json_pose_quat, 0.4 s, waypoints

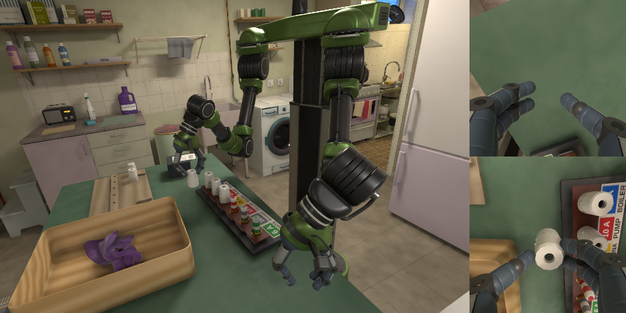R 553 -62 154, 0 0 -100, -99 14 0, 28, tips 0 -23 145, 12 23 146, -12 22 146. L 598 471 113, 0 0 -100, 77 -63 0, 30, tips 0 24 145, 12 -23 147, -12 -23 147. Base. Camera 902 685 529, -55 -74 -38, -78 62 -7
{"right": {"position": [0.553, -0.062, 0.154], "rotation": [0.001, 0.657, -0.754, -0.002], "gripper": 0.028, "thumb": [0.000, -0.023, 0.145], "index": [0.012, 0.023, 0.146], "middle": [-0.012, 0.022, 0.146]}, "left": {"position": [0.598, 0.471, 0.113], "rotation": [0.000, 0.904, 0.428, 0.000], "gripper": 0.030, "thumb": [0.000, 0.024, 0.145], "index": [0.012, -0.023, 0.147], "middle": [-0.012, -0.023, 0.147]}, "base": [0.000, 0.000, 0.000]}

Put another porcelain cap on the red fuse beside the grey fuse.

{"right": {"position": [0.497, 0.098, 0.169], "rotation": [-0.001, 0.735, -0.678, -0.003], "gripper": 0.014, "thumb": [0.000, -0.013, 0.141], "index": [0.012, 0.014, 0.144], "middle": [-0.012, 0.013, 0.143]}, "left": {"thumb": [0.000, 0.024, 0.146]}}
